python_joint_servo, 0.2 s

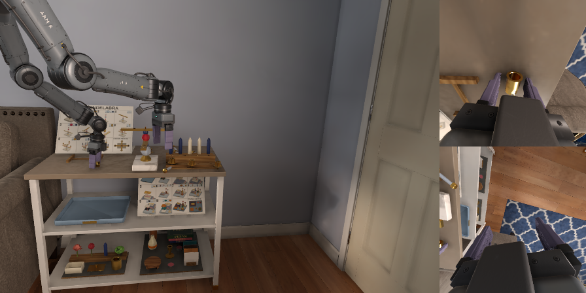R joints 25 -10 -21 60 -2 -86 26, 533 -33 949, 0 0 -100, 0 -100 0, 94. L joints 10 14 7 45 -14 -61 -34, 379 424 756, -11 8 -99, -58 -81 0, 51. Torso joints 660. Base. Camera 51 -1058 1225, 58 78 -24, 81 -59 5
right.servo_j([0.430, -0.173, -0.366, 1.042, -0.043, -1.503, 0.446])
right.gripper.move(0.094)
left.servo_j([0.175, 0.240, 0.127, 0.780, -0.237, -1.068, -0.598])
left.gripper.move(0.051)
torso.move(0.660)
base.move(0.000, 0.000, 0.000)

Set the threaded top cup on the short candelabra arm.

left.servo_j([0.174, 0.239, 0.126, 0.782, -0.236, -1.069, -0.597])
left.gripper.move(0.018)
